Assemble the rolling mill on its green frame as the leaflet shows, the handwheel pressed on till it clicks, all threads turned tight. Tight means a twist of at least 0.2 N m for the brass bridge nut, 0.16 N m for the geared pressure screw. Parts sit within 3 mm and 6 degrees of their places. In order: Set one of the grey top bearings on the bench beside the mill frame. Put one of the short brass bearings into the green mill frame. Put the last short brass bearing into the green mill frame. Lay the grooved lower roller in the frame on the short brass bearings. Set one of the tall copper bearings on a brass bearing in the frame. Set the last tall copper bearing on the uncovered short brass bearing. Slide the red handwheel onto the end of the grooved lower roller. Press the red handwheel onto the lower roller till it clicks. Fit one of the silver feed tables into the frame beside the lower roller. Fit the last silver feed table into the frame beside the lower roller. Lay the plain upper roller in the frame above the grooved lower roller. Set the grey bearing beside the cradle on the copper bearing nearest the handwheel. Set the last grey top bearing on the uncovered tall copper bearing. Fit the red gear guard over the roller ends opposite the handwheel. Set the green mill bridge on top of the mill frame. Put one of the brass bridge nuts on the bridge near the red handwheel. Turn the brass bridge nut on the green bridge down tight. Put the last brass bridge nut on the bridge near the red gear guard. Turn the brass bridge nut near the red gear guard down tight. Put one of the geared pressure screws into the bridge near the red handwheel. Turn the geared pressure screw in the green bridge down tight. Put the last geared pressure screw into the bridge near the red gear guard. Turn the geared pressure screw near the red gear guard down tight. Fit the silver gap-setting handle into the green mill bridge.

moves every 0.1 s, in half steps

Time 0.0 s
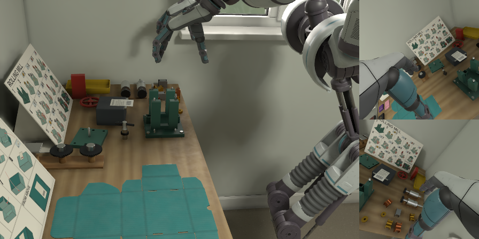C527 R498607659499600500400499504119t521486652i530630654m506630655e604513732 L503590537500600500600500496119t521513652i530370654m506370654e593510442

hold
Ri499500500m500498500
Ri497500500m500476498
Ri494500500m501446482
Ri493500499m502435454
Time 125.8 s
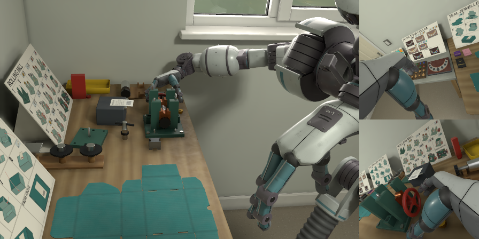C527 R490670629512547413401500486107t521494653i533621655m509622655e610619640 L547590372500600499585500552119t521514652i530370654m506370654e675510343

R546508504
R536506498
R522504491
R511502488
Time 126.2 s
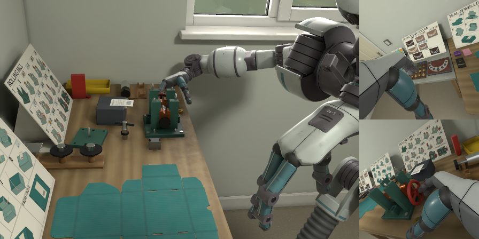C527 R498672628512547413401500486107t521494653i533621655m509622655e617620639 L547590372500600500585500552119t521514652i530370654m506370654e675510343

R505500485
R504500483i501500500
R503500482500498500500
R501500477
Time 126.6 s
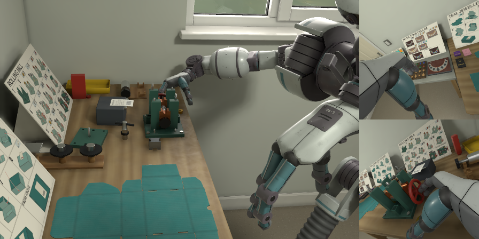C527 R499671627511547412401500488108t521494653i532623654m509622655e620620638 L547590372500600499585501552119t521514652i530370654m506370654e675510343

R502500472
R502502469i503497501
R501502467i504497501
R501502467i505496501
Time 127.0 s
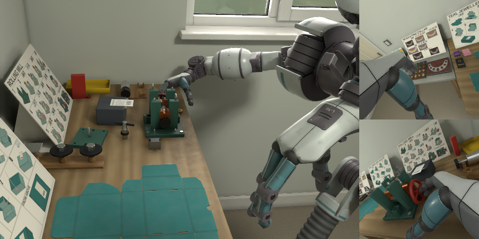C527 R500671626507547412400499491108t521494653i530623654m509622655e623620637 L547590373500600499585501552119t521514652i530370654m506370654e675510343

hold
R497504479i506495502
R495502491i506495502
R491502508i507494502
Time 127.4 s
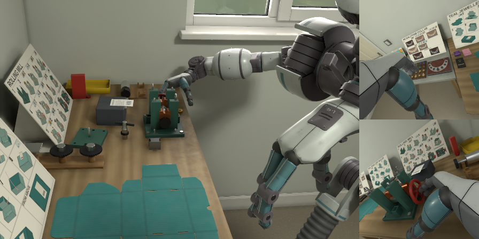C527 R499671626507547412400499491107t521494653i532622655m509622655e622620637 L548590372500600499585501553119t521514652i530370654m506370654e675510343

R492500521i506495501
R495500518
Ri499501499
Ri497503499
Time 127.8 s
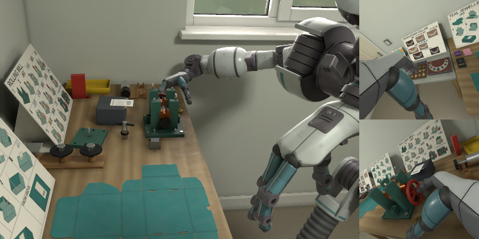C527 R498672629512547413401500486105t521494653i537617656m509622655e617620638 L547590372500600500585500553119t521514652i530370654m506370654e675510343

Ri497504499
hold
Ri499501500
R500490500
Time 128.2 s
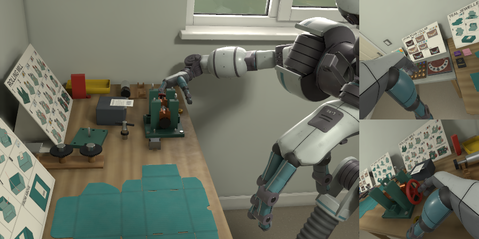C527 R499672629513547413401500486107t521494653i534621655m509622655e617620639 L547590372500600499585500552119t521514652i530370654m506370654e675510343

R500476500
R500462500
R500450500
R500436500
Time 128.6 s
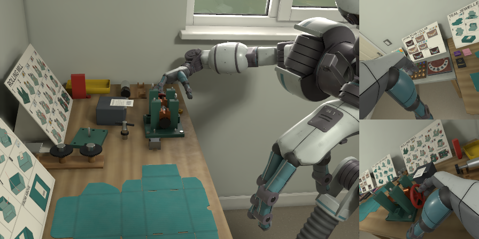C527 R499664629513548413401500486107t521494653i534621655m509622655e618616640 L547590372500600499585500552119t521514652i530370654m506370654e675510343

R500424500
R500416500e509454511
R500412500e512456508
R502416499e511462506
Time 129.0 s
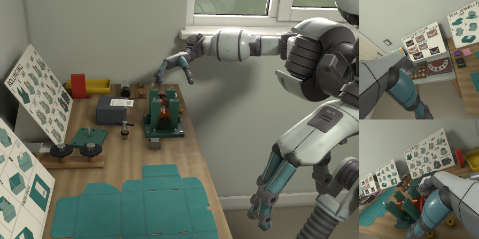C527 R499646629513548413401500486107t521494653i534621655m509622655e621607641 L547590372500600499585500552119t521514652i530370654m506370654e675510343

R500426500e507468505
R500440500e501478504
R500452500
R500466500
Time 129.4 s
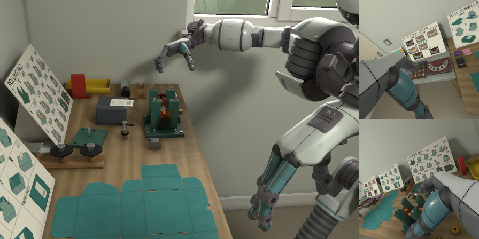C527 R499632629513548413401500486107t521494653i534621655m509622655e622601642 L547590372500600500585500552119t521514652i530370654m506370654e675510343

R500484500
hold
hold
hold
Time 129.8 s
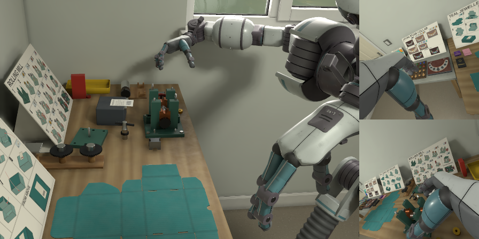C527 R499630629513547413401500486107t521494653i534621655m509622655e622601642 L547590372500600499585500552119t521514652i530370654m506370654e675510343

hold
B502502498
B506508490
B511516480
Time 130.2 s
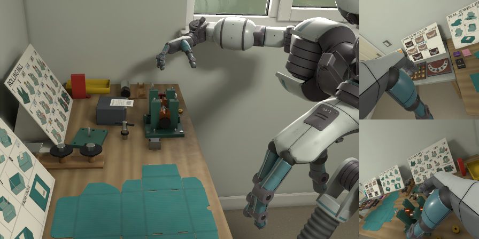C527 R501631630511547412401500488107t521494653i534621655m509622655e624601641 L545589372500600499586501551119t521514652i530370654m506370654e673510341

B517523472
B521528467
B522529464
B520527466
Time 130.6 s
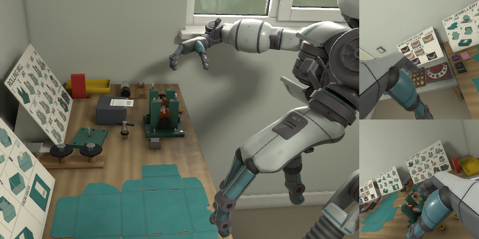C527 R514630627502548412400500498107t521494653i534621655m509622655e637601627 L532590366500600500591500542119t521514652i530370654m506370654e657510325

B517523471
B512517479
B506509489
hold
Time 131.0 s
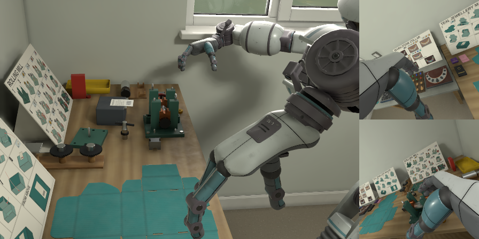C527 R521630626497548412400500503107t521494653i534621655m509622655e646601618 L524590364500600500593500537119t521514652i530370654m506370654e646510314

hold
hold
hold
hold
